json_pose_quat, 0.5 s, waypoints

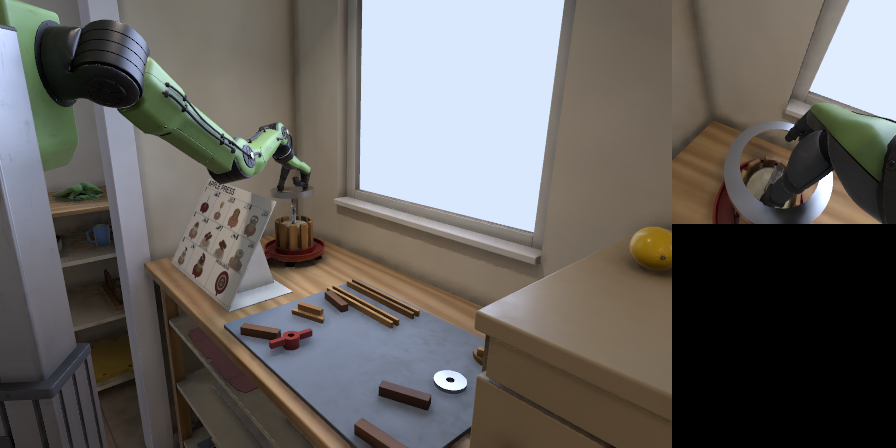R 715 -422 231, 25 17 -95, 54 -84 0, 53, tips 16 2 126, 15 96 126, 6 44 74, -10 40 66. Camera -681 -469 529, 96 -6 -28, -7 -100 0
{"arm": {"position": [0.715, -0.422, 0.231], "rotation": [0.045, -0.948, -0.279, -0.146], "gripper": 0.053, "thumb": [0.016, 0.002, 0.126], "index": [0.015, 0.096, 0.126], "middle": [0.006, 0.044, 0.074], "ring": [-0.010, 0.040, 0.066]}}

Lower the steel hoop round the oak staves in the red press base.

{"arm": {"position": [0.712, -0.426, 0.232], "rotation": [0.045, -0.949, -0.276, -0.147], "gripper": 0.096, "thumb": [0.017, -0.039, 0.107], "index": [0.016, 0.131, 0.108], "middle": [0.007, 0.044, 0.074]}}
